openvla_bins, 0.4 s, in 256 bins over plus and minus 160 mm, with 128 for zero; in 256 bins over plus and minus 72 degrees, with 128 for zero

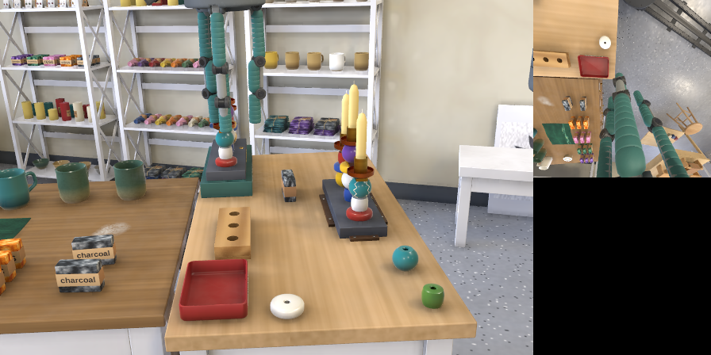R -46 -82 719, 4 94 34, 76 20 -62, 48. Base. Camera 519, -3 -94 -35

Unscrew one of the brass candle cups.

129 120 132 131 202 155 85 128 128 128
